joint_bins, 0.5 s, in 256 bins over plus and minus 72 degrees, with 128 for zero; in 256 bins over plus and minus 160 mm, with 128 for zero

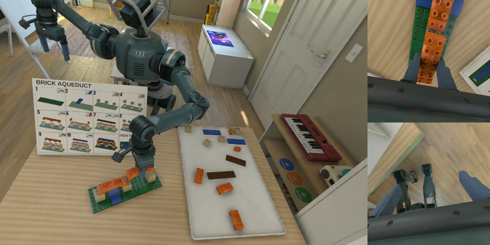R joints 149 47 -116 108 -49 98 -126, 359 -211 1074, 0 0 -100, 0 -100 0, 110. L joints 88 47 -75 66 -97 102 -17, 561 369 896, 1 -1 -100, -58 -82 0, 30. Torso joints 266. Base. Camera 923 599 1526, -72 -22 -66, -42 89 17

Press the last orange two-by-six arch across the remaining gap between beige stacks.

128 128 128 128 128 128 128 255 124 128 127 128 127 124 128 0 128 128 128 128
